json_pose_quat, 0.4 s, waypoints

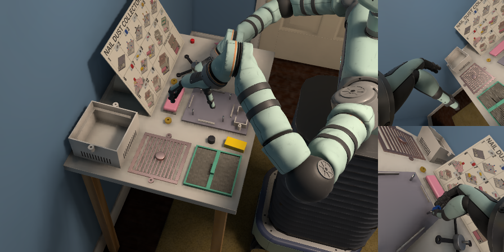R 534 -54 61, 3 4 -100, 91 40 5, 8, tips 13 29 104, 19 48 105, 5 50 105. L 468 309 377, 0 0 -100, -100 0 0, 81, tips 13 10 103, 18 -89 104, 3 -90 105. Base. Camera 287 992 1166, 17 -60 -78, -96 -28 1
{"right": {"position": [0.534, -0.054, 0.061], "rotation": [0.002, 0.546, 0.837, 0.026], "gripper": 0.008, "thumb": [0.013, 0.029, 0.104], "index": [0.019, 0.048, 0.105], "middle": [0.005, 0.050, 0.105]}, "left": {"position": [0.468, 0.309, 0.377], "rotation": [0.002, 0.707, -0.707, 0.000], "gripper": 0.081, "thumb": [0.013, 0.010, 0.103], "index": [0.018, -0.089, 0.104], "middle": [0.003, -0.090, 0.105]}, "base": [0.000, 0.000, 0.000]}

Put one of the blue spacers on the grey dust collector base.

{"right": {"position": [0.534, -0.054, 0.050], "rotation": [0.002, 0.546, 0.837, 0.028], "gripper": 0.000, "thumb": [0.014, 0.040, 0.101], "index": [0.019, 0.044, 0.104], "middle": [0.005, 0.045, 0.103]}, "left": {"rotation": [0.002, 0.707, -0.707, -0.001]}}
